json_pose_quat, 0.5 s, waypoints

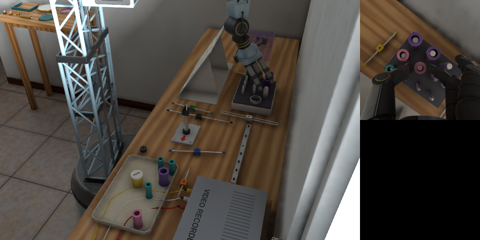R 695 24 115, 42 13 -90, 38 -92 4, 28, tips 0 -26 176, 30 94 176, 0 25 178, -30 95 176. Camera 499 -1423 937, -9 79 -61, 99 11 0
{"arm": {"position": [0.695, 0.024, 0.115], "rotation": [0.023, -0.954, -0.193, -0.227], "gripper": 0.028, "thumb": [0.000, -0.026, 0.176], "index": [0.030, 0.094, 0.176], "middle": [0.000, 0.025, 0.178], "ring": [-0.030, 0.095, 0.176]}}

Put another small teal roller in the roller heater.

{"arm": {"position": [0.678, -0.009, 0.153], "rotation": [0.014, -0.962, -0.154, -0.224], "gripper": 0.047, "thumb": [0.000, -0.037, 0.176], "index": [0.030, 0.116, 0.164], "middle": [0.000, 0.034, 0.178], "ring": [-0.030, 0.116, 0.163]}}
